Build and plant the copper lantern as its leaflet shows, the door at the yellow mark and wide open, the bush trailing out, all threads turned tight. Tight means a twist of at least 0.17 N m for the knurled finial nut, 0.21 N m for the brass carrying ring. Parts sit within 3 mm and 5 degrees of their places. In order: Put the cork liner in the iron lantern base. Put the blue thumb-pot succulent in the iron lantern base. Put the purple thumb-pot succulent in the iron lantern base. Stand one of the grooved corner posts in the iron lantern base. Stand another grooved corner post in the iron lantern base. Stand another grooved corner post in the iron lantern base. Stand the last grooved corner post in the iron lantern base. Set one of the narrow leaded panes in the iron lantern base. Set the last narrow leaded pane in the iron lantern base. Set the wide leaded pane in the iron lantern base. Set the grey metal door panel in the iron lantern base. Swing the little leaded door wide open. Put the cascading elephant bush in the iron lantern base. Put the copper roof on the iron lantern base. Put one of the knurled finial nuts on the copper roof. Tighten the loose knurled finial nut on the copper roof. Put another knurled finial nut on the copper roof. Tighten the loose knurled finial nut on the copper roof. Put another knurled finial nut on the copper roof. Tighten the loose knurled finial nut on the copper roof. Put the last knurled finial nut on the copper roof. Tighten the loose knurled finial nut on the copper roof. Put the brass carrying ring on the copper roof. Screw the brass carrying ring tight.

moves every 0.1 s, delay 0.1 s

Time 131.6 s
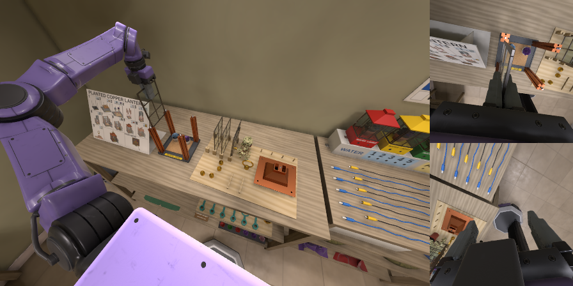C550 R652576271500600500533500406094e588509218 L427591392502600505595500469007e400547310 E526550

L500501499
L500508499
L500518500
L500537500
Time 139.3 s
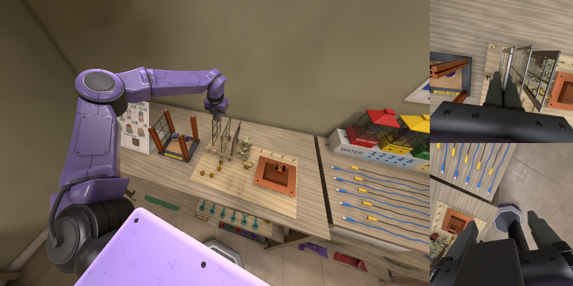C550 R652577271500600500533500406094e588509217 L501617387507598520593500464007e431548328 E526550

L469439482500497500500
L463440483500497500500
L456445486500497500500
L450454492
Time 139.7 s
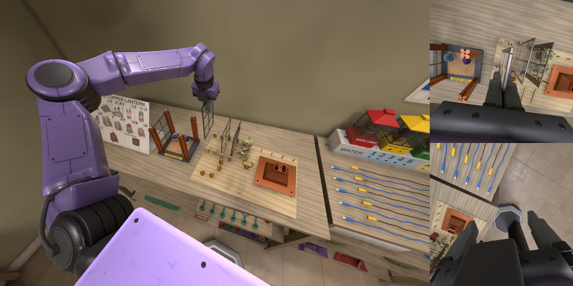C550 R652577271500600500533500406094e588509218 L490596381507598521594500467007e420541321 E526550

L446464497499498500500
L449476502
L456486505
L468495506
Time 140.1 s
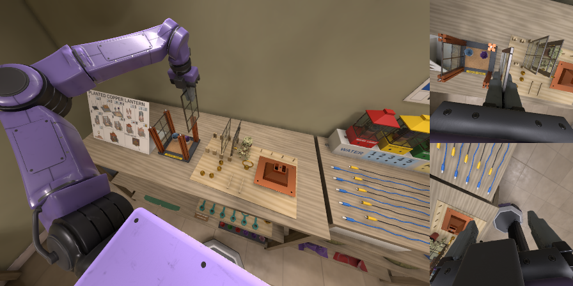C550 R652576271500600500533500406094e588509218 L472584380508598520595499469007e408540313 E526550

L481503505
L491508503
L497511501
L499510500
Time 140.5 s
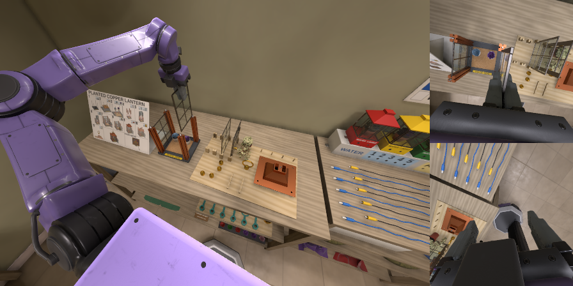C550 R652577271500600500533500406094e588509218 L465585382507598520595499469007e404542311 E526550

hold
hold
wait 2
L500501500
L499503500
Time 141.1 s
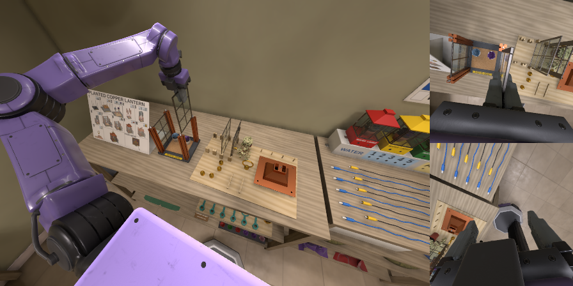C550 R652576271500600500533500406094e588509218 L465587382507598520595500469007e403543311 E526550

L499505500
L499506500
L500506500
L500507499
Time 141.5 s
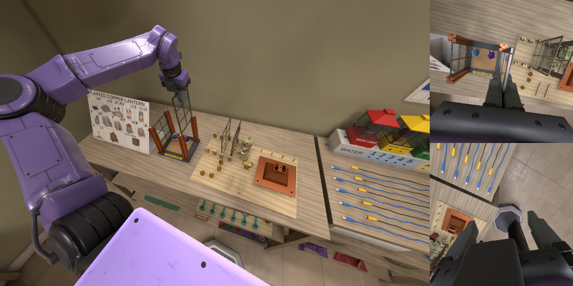C550 R652576271500600500533500406094e588509218 L465589382507598520595500469007e403544311 E526550

L500505499
hold
L500500500
hold
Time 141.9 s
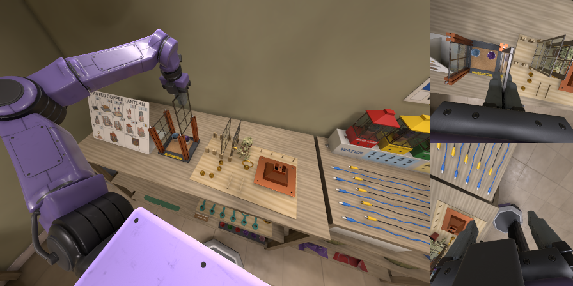C550 R652577271500600500533500406094e588509218 L465591382507598520595500469007e402545311 E526550

hold
L500508500
L500519499
L500538499
L500553500
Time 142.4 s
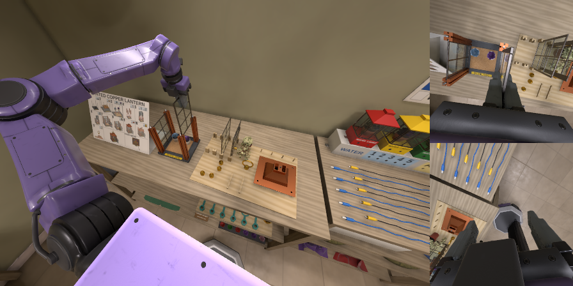C550 R652577271500600500533500406094e588509218 L465595382507598520595500469007e402546312 E526550

L500564501
L500567500
L500563500500500501500
L500557499
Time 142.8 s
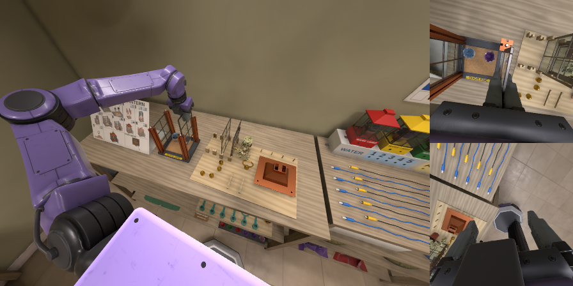C550 R652576271500600500533500406094e588509217 L465617382507598520595500469007e401552314 E526550

L500547499
L500537499
L500525500
L500516500
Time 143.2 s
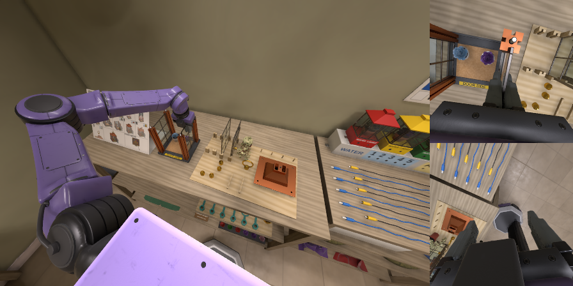C550 R652577271500600500533500406094e588509218 L465634382506598520595501469007e402557316 E526550

hold
hold
hold
L500500500500500500527
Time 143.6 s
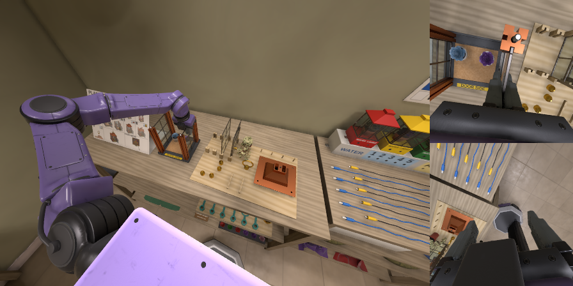C550 R652577271500600500533500406094e588509218 L465637382506598520595501469007e402558317 E526550

hold
hold
hold
L500496499
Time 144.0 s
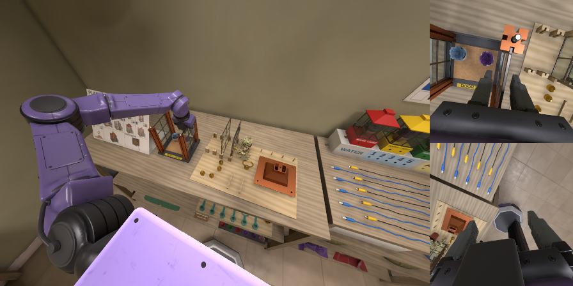C550 R652577271500600500533500406094e588509218 L465637382506598520595501469034e402558317 E526550

L500490499
L500478500
L500466500
L501460500
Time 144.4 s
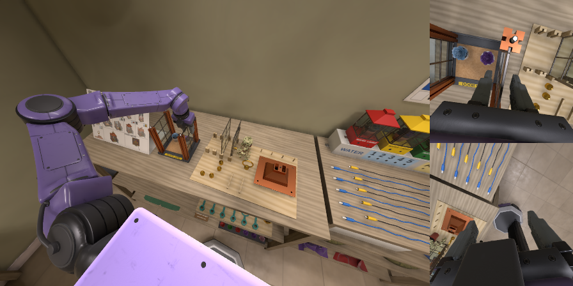C550 R652577271500600500533500406094e588509218 L465632382506598520595501469034e402557317 E526550

L503462500
L512467500
L527469502
L544473503500502500500
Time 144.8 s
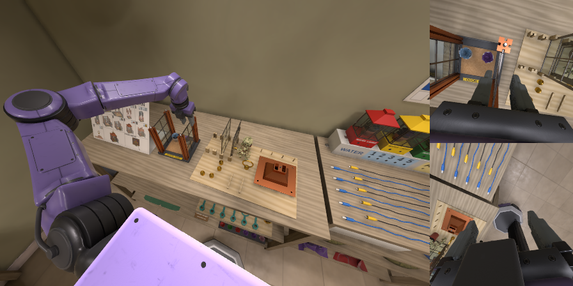C550 R652576271501600500533500406094e588509218 L468619382506598520595500469034e402553315 E526550

L560478504
L569488504500503500500
L573500503500503499500
L569511502500503499500
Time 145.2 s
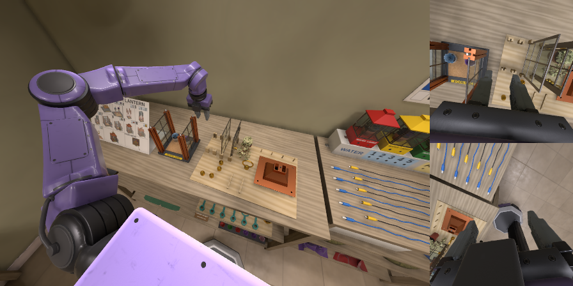C550 R652577271501600500533500406094e588509218 L488612383506598520594501467034e416546321 E526550

L562517501
L551517502
L540514501500501499500
L527510501
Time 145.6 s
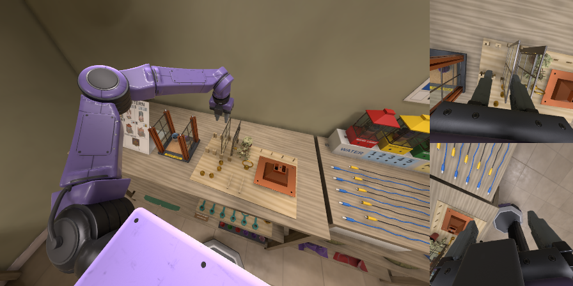C550 R652577271501600500533500406094e588509217 L509617384507598519594500465034e435546328 E526550

L515508501
L506506501
hold
hold
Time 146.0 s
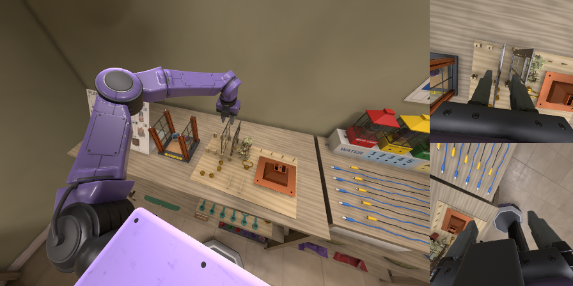C550 R652577271500600500533500406094e588509218 L515620384508598519593500464034e442548330 E526550

hold
hold
L499507500
L499515500
L499527500
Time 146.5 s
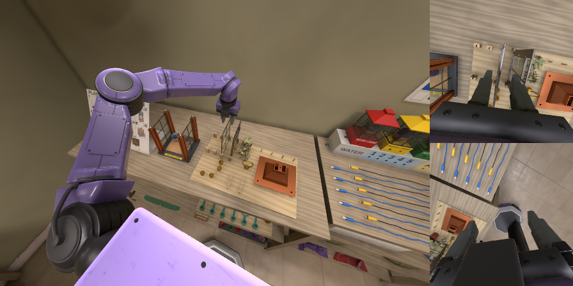C550 R652577271500600500533500406094e588509218 L515621384508598519593500464034e442549330 E526550

L499535500
L500536500
L500532500
L500522500501500500500
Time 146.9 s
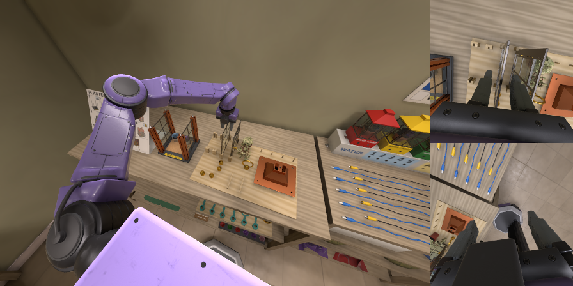C550 R652577271500600500533500406094e588509218 L515632384508598519593500464034e443553331 E526550

L499515499
hold
L500503500
hold
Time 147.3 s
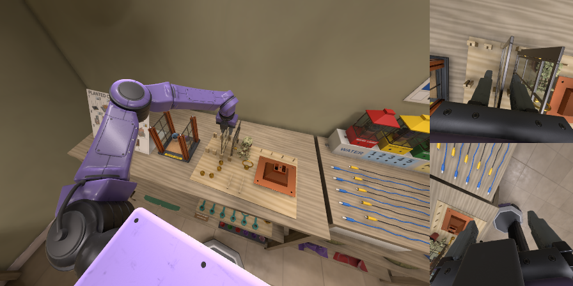C550 R652577271500600500533500406094e588509218 L515638384508598520593500464034e443556332 E526550

hold
hold
L499500500500500500466
hold
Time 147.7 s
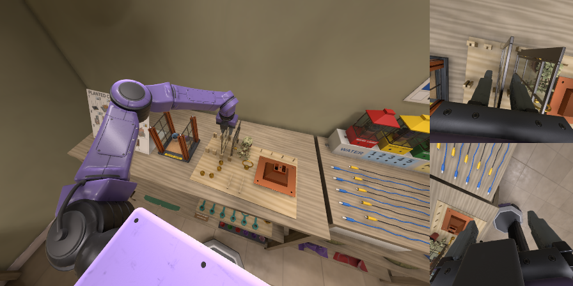C550 R652577271500600500533500406094e588509218 L515638384508598520593500464034e443556332 E526550

hold
L500499500
L500498500
L500491500
L500483500
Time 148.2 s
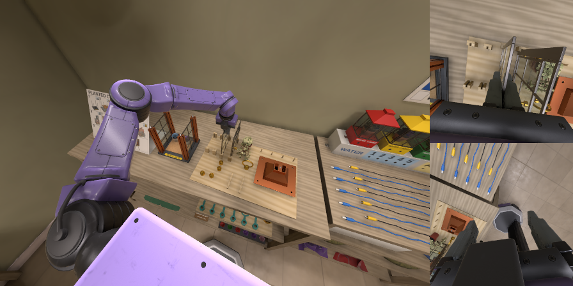C550 R652577271500600500533500406094e588509218 L515638384508598520593500464007e443556332 E526550

L500471499
L499464499
L499465500
L496472501500499500500
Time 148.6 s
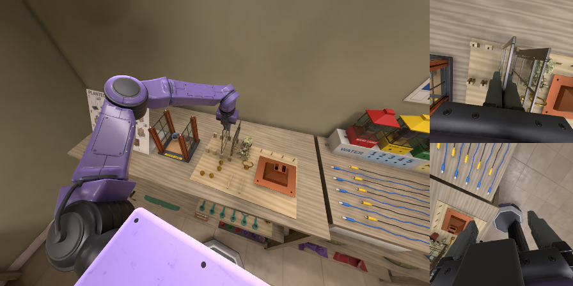C550 R652577271500600500533500406094e588509218 L515630384508598520593500464007e442553331 E526550

L490472505500494500500
L481466508500488500500
L470453512500478500500
L462443514500469500500
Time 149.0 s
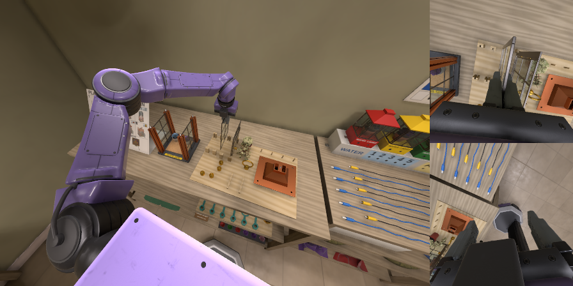C550 R652577271500600500533500406094e588509217 L512619386506598521595500470007e439548329 E526550

L456437514500459500500
L452437514500453500500
L448440514499448500500
L444445515499446501500
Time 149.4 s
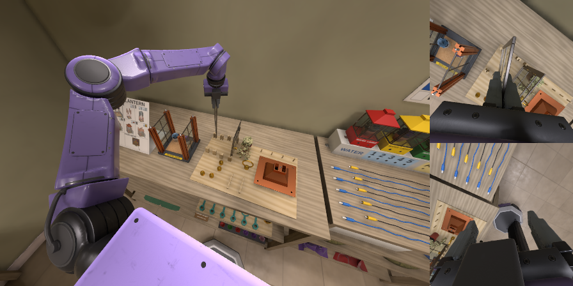C550 R652576271500600500533500406094e588509218 L497598391497598521599500514007e435539325 E526550

L437455516500446501500
L431466516500449501500
L428482517500454500500
L430495517500460500500
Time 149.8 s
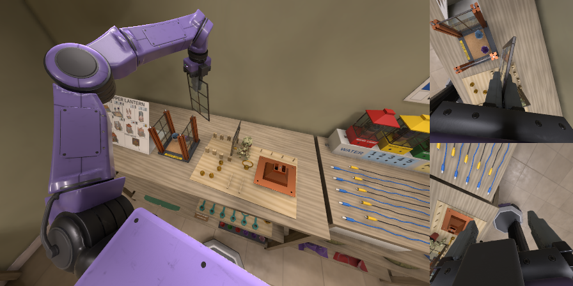C550 R652577271500600500533500406094e588509218 L476581396485598515570500571007e433534321 E526550

L439506516500470501500
L452511513500480501500
L468513509500489501500
L482512505500494501500
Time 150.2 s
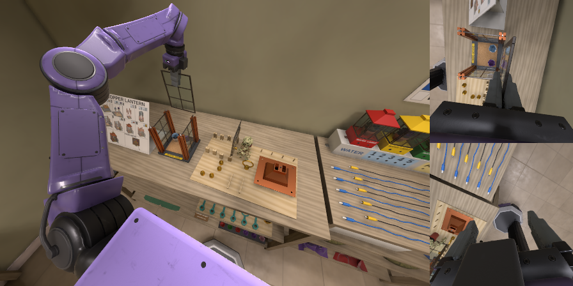C550 R652576271501600500533500406094e588509217 L454581402481598507536500593007e430536321 E526550

L492512502
L497512500
L500510500
L500505500
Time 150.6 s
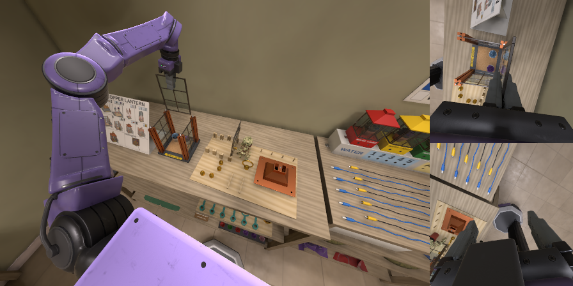C550 R652577271500600500533500406094e588509218 L449586403480598506531500595007e428538322 E526550

hold
hold
hold
L500500499
L500503500
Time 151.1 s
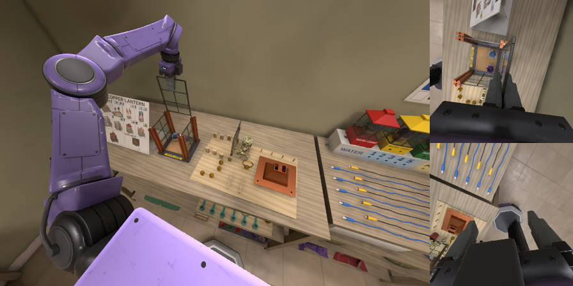C550 R652577271500600500533500406094e588509218 L449588403480598506531500595007e427539322 E526550

L500505500
L500506500
L500506500
L500506500
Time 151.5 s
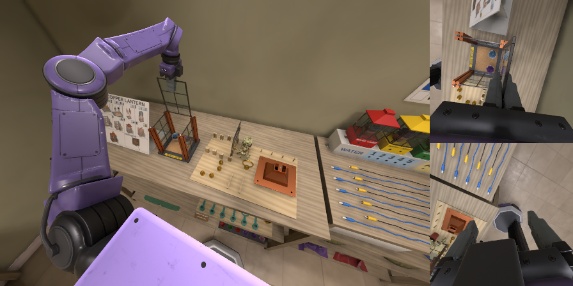C550 R652577271500600500533500406094e588509217 L449589403480598506531501595007e427539322 E526550

L500505500
hold
hold
hold
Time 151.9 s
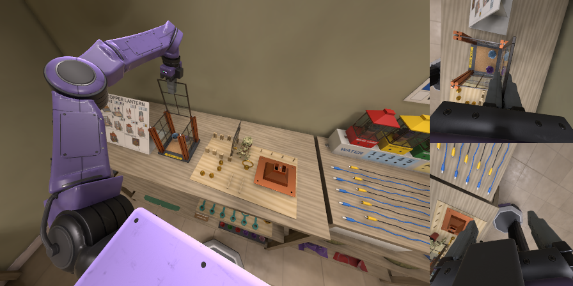C550 R652577271500600500533500406094e588509218 L449591403480598506531500595007e426540323 E526550

L500507499
L500518499
L500537499e493510503
L500553500
L500565500
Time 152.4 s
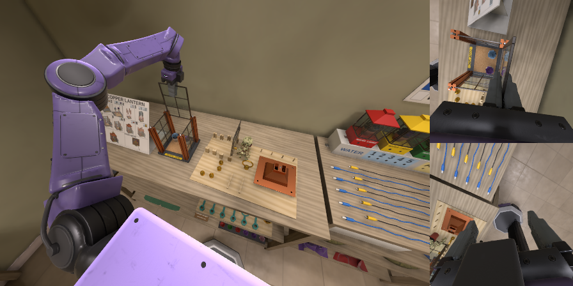C550 R652577271500600500533500406094e588509218 L449597403479598506531500595007e425542323 E526550

L500568500501500500500
L500563499
L500556499
L500545499
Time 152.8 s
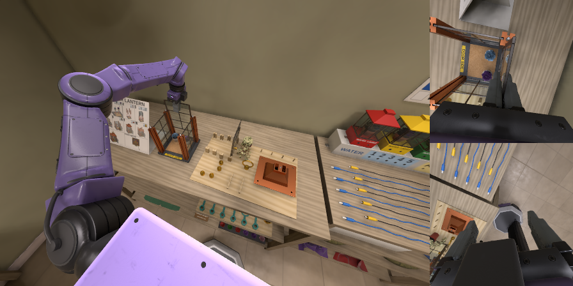C550 R652576271500600500533500406094e588509217 L449620403479598507531500595007e422550326 E526550

L500536499
L501525499
L500516500
L500507500
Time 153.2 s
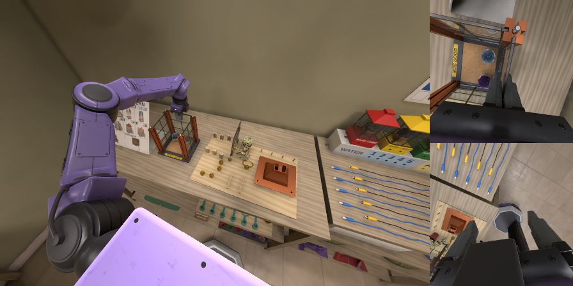C550 R652576271500600500533500406094e588509217 L449635403479598507531500595007e423556328 E526550

hold
hold
hold
L500500499500500500527
hold
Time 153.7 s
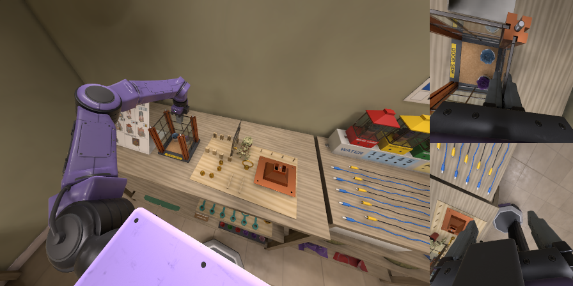C550 R652576271500600500533500406094e588509218 L449637403480598507531500595007e423557328 E526550

hold
hold
L500495500
L500488500
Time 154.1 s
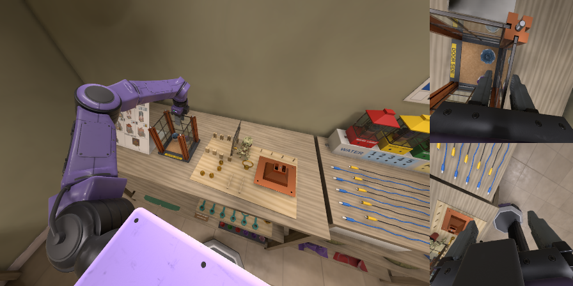C550 R652577271500600500533500406094e588509218 L449637403480598507531500595034e423557328 E526550

L500477500
L500466500
L500463500
L501469499
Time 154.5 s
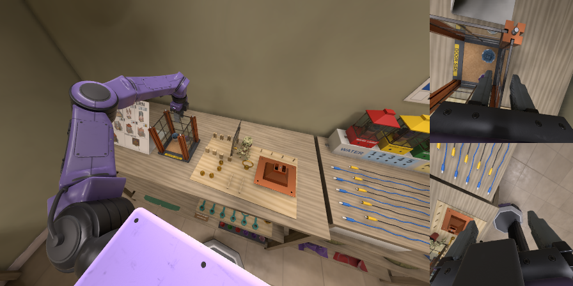C550 R652577271500600500533500406094e588509217 L449630403480598507531500595034e422554327 E526550

L508476497499502500500
L519478494498507499500
L535475489497515499500
L551472483495526498500
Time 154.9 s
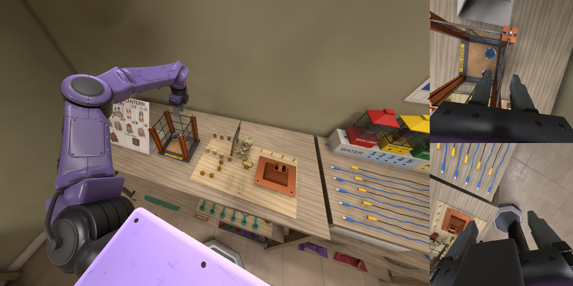C550 R652576271500600500533500406094e588509218 L451620402480598507534500594034e423550326 E526550

L564474477493537498500
L571480474492546497500
L574491473492552496500
L575502474493555496500
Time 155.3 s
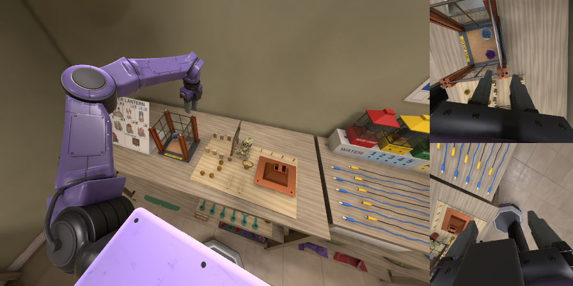C550 R652576271500600500533500406094e588509218 L472611395485599507568505573034e429545326 E526550

L575511475494556495500
L575516475496555495500
L573517477497550495500
L570516478498542496500
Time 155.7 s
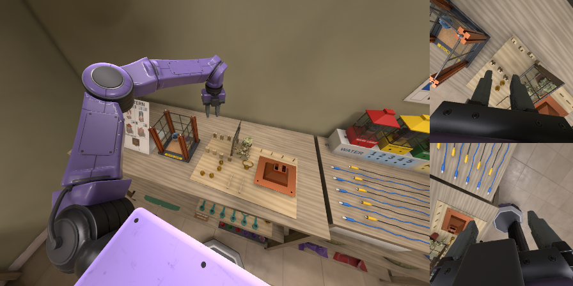C550 R652576271501600500533500406094e588509218 L499613386495600506599505513034e439545328 E526550

L561513482499531497500
L549510486500521497500
L533508490500512498500
L518507495500506499500
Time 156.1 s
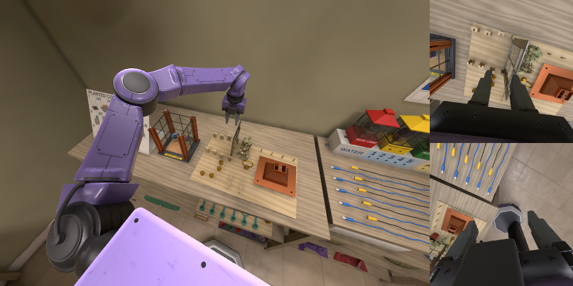C550 R652577271500600500533500406094e588509218 L521618379500600505595501469034e452549330 E526550

L507505498
hold
L501501500500500499500
hold
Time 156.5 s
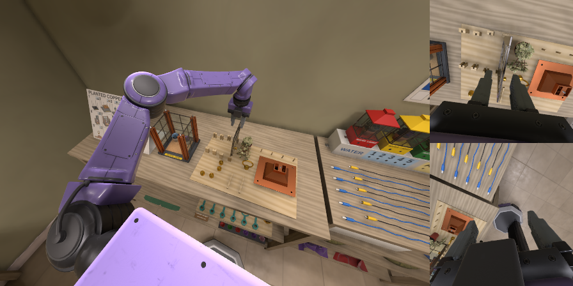C550 R652576271500600500533500406094e588509218 L526620378501600504593500464034e456551330 E526550

L500500500
hold
hold
L500506500
L501514500
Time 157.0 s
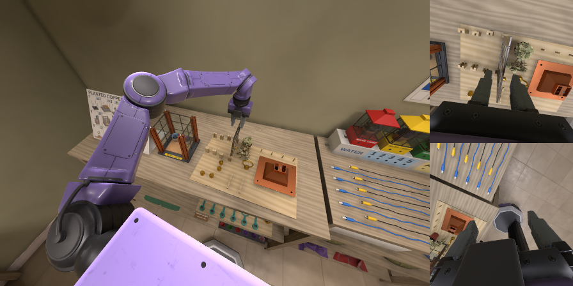C550 R652577271500600500533500406094e588509218 L526620378502600504593500464034e456551330 E526550

L501522500
L501524500501500500500
L501521500
L501514500
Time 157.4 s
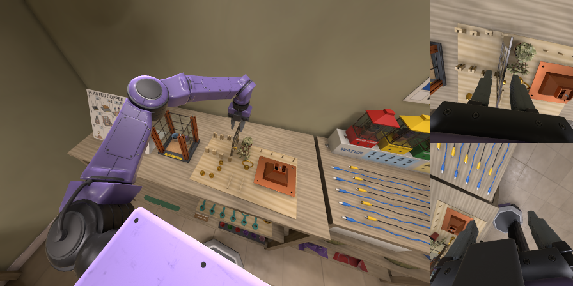C550 R652577271500600500533500406094e588509218 L526626378502600504593500464034e456554331 E526550

L500508499
hold
hold
hold
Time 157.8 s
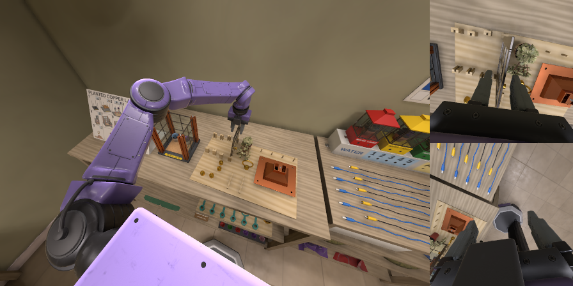C550 R652577271500600500533500406094e588509218 L527630378502600505593500464034e456555331 E526550

L500499501500500500466
hold
hold
L500500499
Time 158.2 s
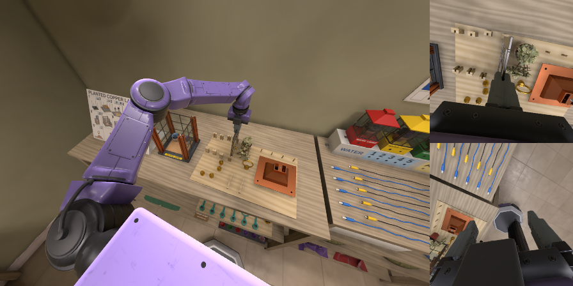C550 R652577271500600500533500406094e588509218 L527630378502600505593500464003e457555331 E526550

L500499499
L500493499
L500484500
L501472500
L500465499
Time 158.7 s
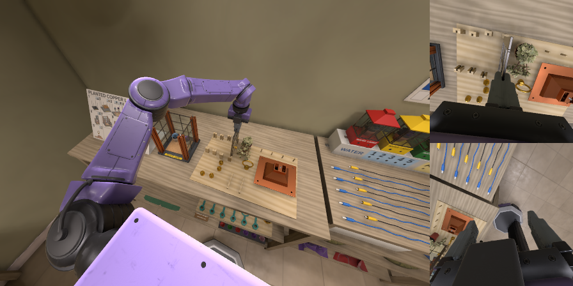C550 R652577271500600500533500406094e588509217 L526627378502600505593500464003e456554331 E526550

L500467499
L498472500500502500500
L494473502500509500500
L489470503500519500500
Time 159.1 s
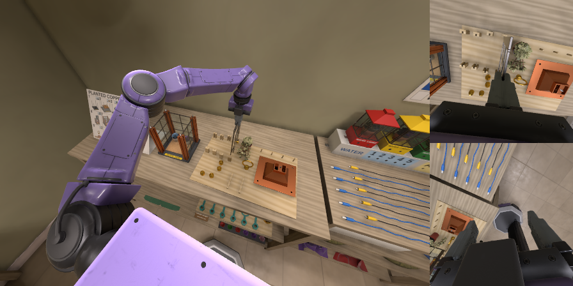C550 R652577271500600500533500406094e588509218 L526616378502600505593500463003e456549329 E526550

L485463503500533500500
L483459500500544500500
L484459497500551500500
L486462493500553500500
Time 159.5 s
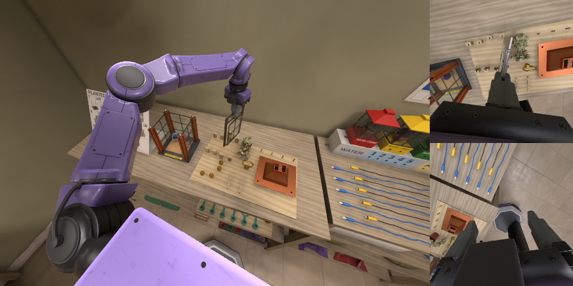C550 R652577271500600500533500406094e588509217 L521603378504600504570500428003e452544328 E526550

L488466490500553500500
L490468487500552500500
L492470482500553500500
L493470477500554500500
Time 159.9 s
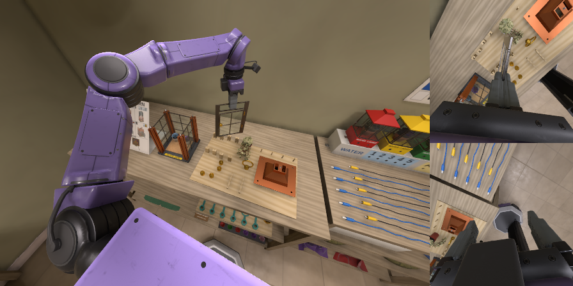C550 R652577271500600500533500406094e588509218 L517591375506600501512500401003e446539325 E526550

L493468474500554500500
L492468472500552500500
L492468473500545501500
L492471476500536501500
